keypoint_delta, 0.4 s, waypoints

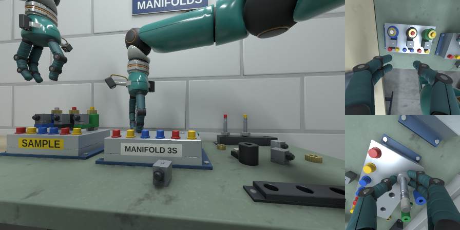R -99 33 330, -2 100 2, -43 -3 90, 20, tips 0 -20 145, 12 17 147, -12 18 147. L -357 -109 318, 1 100 1, 99 -1 -10, 44, tips 0 32 146, 12 -30 147, -12 -30 147. Base. Head 6 0. Camera 108, 0 0 100, 100 0 0

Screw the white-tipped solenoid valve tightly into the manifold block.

R496500501476499513534501485t500513495i500489496m500490496 L500500500505500499496500500t500500500i500500500m500500500 B500500500 E500500
